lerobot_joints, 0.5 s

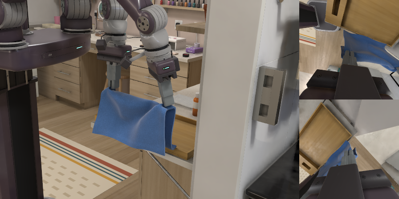R joints 2 47 10 73 16 39 -53, 602 -169 1008, 19 17 -97, 64 -77 -1, 3. L joints -41 38 14 86 2 42 122, 403 -116 1011, -1 -3 -100, 99 -12 0, 3. Torso joints 791. Base. Camera 897 -1008 1311, -36 87 -32, 92 40 4
{"right_j1.pos": 1.9, "right_j2.pos": 47.5, "right_j3.pos": 10.1, "right_j4.pos": 73.5, "right_j5.pos": 16.0, "right_j6.pos": 39.1, "right_j7.pos": -53.1, "right_grip.pos": 3, "left_j1.pos": -41.0, "left_j2.pos": 38.0, "left_j3.pos": 13.6, "left_j4.pos": 85.7, "left_j5.pos": 2.2, "left_j6.pos": 41.7, "left_j7.pos": 122.3, "left_grip.pos": 3, "t1.pos": 791.2, "forward.pos": 0.0, "left.pos": 0.0, "turn_left.pos": 0.0}

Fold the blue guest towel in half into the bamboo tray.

{"right_j1.pos": 3.1, "right_j2.pos": 49.0, "right_j3.pos": 11.8, "right_j4.pos": 73.7, "right_j5.pos": 17.4, "right_j6.pos": 35.8, "right_j7.pos": -55.9, "right_grip.pos": 1, "left_j1.pos": -42.3, "left_j2.pos": 41.2, "left_j3.pos": 14.6, "left_j4.pos": 84.0, "left_j5.pos": 2.5, "left_j6.pos": 38.7, "left_j7.pos": 123.2, "left_grip.pos": 0, "t1.pos": 791.2, "forward.pos": 0.0, "left.pos": -0.2, "turn_left.pos": 0.0}
